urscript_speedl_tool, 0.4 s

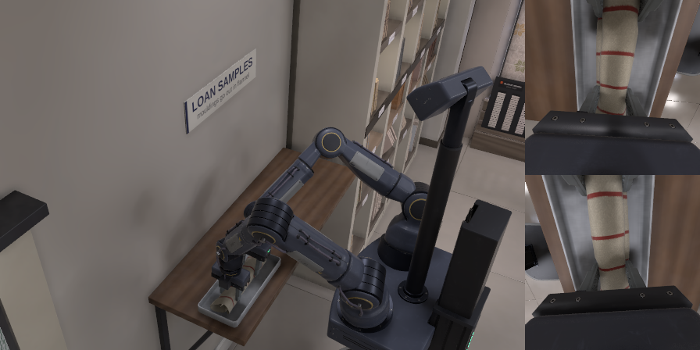R -19 1342 1292, -11 99 -3, -88 -8 46, 45. L -76 1341 1183, -3 99 11, 88 8 -46, 45. Base. Camera 1373, 1 60 80, 100 -2 0

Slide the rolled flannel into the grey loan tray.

speedl(in_tool([-0.002, -0.041, 0.018, 0.14, 0.00, 0.01]), a=5) # right
rq_move(173) # right
speedl(in_tool([-0.002, 0.041, 0.019, -0.14, 0.01, -0.02]), a=5) # left
rq_move(172) # left
set_base([0.000, 0.000, 0.000])
